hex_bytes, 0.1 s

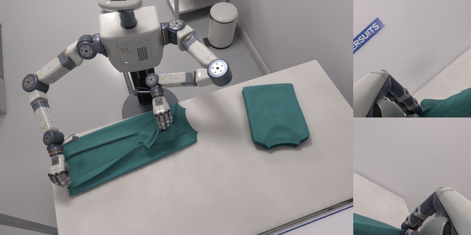R -548 1263 325, 26 75 -61, 13 -66 -74, 0, tips 15 41 125, 23 52 126, 8 52 126, -13 47 122, -28 49 109. L -115 1193 575, 17 78 -60, -14 63 77, 0, tips 15 -38 125, 21 -52 126, 5 -50 127, -13 -47 122, -27 -49 110. Base. Camera 1333, -3 89 46, 100 4 0

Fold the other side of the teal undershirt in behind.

7F67D67FD7D98027FEFFF80080080080080080080080080080080080080080080081A89180C7F6814812FFF800800800800800800800800800800800800800800800800800800
